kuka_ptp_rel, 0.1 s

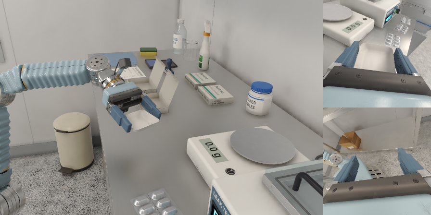R joints -22 -11 -41 88 34 93 109, 389 -302 937, 30 82 -50, 85 -47 -26, 94. L joints 16 -17 -13 91 43 58 109, 449 416 1003, 89 -34 -32, -36 -93 0, 83. Torso joints 252. Camera 790 -110 1363, -42 78 -46, 87 49 2

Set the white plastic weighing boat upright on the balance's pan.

L: PTP_REL {A1 0.66, A2 2.57, A3 1.90, A4 -2.39, A5 -2.07, A6 -3.69, A7 3.34}
L: GRIP(78.5)
